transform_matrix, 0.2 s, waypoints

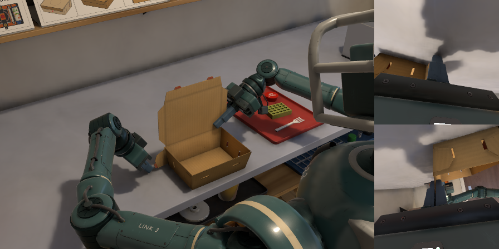R 589 -121 83, 3 85 -53, -100 4 0, 1. L 598 105 17, 5 -54 -84, 99 11 -1, 0. Base. Camera -258 570 789, 69 -48 -55, -57 -82 0
right matrix: -0.024 -0.999 0.033 0.589 -0.530 0.041 0.847 -0.121 -0.847 0.003 -0.531 0.083; gripper: 0.001
left matrix: -0.091 0.994 0.053 0.598 0.835 0.105 -0.540 0.105 -0.542 -0.005 -0.840 0.017; gripper: 0.000
base: 0.000 0.000 0.000

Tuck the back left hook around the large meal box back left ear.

right matrix: -0.023 -0.999 0.034 0.589 -0.532 0.041 0.846 -0.121 -0.847 0.001 -0.532 0.083; gripper: 0.000
left matrix: -0.095 0.994 0.049 0.591 0.834 0.106 -0.541 0.097 -0.543 -0.010 -0.840 0.019
